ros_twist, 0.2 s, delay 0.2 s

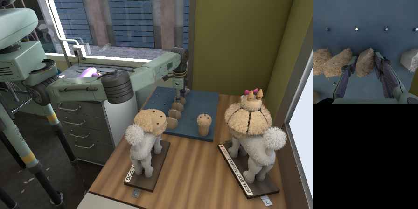R 804 108 44, 0 0 -100, 38 93 0, 45. Base. Camera 664 -747 631, 2 82 -57, 100 -7 -7

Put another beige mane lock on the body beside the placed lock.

twist: {linear: {x: 0.000, y: 0.000, z: 0.000}, angular: {x: 0.00, y: 0.00, z: 0.00}}
gripper: {position: 0.029}
cmd_vel: {linear: {x: 0.000, y: 0.000}, angular: {z: 0.00}}
